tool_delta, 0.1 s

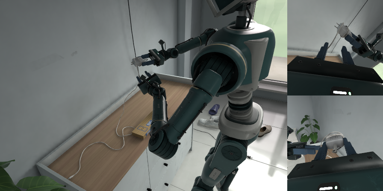R -45 417 1111, -89 0 -45, -43 -29 86, 50. L -44 470 1024, -38 -8 92, 87 -38 32, 44. Base. Camera 809, -4 50 86, 100 8 0

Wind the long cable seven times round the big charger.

R500500500500500500490 L513497504493508450500
